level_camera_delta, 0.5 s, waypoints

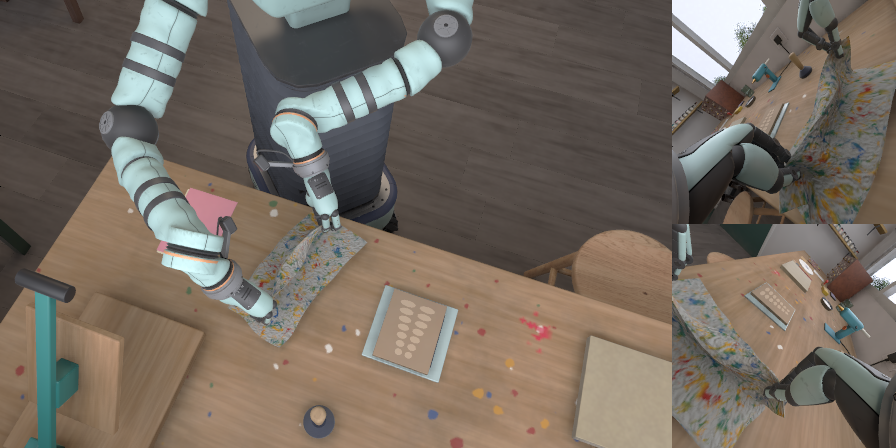R -123 901 299, -9 99 6, 85 11 -51, 0, tips 23 35 105, 14 42 105, 4 36 103. L -12 917 475, 6 99 -9, -51 11 85, 0, tips 16 -32 104, 18 -46 105, 3 -43 104. Camera 968, 1 89 46, 100 -1 0

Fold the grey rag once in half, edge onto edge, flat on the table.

R515536488503498505500t492520492i503487495m500500500 L514521489503493501500t498486494i499512495m500503499
